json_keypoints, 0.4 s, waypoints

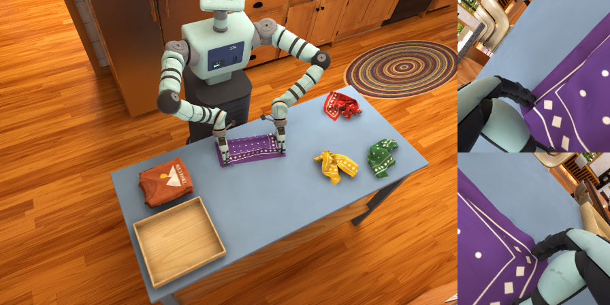R 430 -155 853, 1 0 -100, 98 -22 1, 71, tips 12 -2 105, 18 81 105, 3 82 105. L 483 118 853, 1 0 -100, -98 20 -1, 74, tips 12 3 104, 18 -82 105, 3 -85 105. Base. Camera 1184 -519 2098, -50 26 -82, 42 91 3
{"right": {"points": [428.5, -154.5, 972.8, 385.5, -145.0, 852.3, 474.1, -164.8, 853.3], "thumb": [12.4, -2.1, 104.6], "index": [17.8, 80.6, 105.3], "middle": [3.4, 81.9, 105.2]}, "left": {"points": [482.3, 118.6, 972.5, 437.2, 127.7, 852.2, 529.2, 109.3, 852.9], "thumb": [12.4, 3.2, 104.1], "index": [17.9, -81.5, 105.2], "middle": [3.2, -84.9, 105.0]}, "base": [0.0, 0.0, 0.000]}

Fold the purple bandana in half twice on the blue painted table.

{"right": {"points": [425.6, -154.4, 971.5, 377.5, -143.7, 851.1, 475.6, -165.7, 852.0], "thumb": [13.4, -8.0, 104.4], "index": [17.8, 83.6, 105.3], "middle": [2.5, 88.0, 105.1]}, "left": {"points": [480.0, 119.4, 972.0, 431.2, 129.3, 851.9, 529.8, 109.5, 852.2], "thumb": [12.4, 7.1, 104.1], "index": [17.9, -84.9, 105.2], "middle": [3.2, -90.4, 105.0]}, "base": [0.0, -0.1, 0.000]}
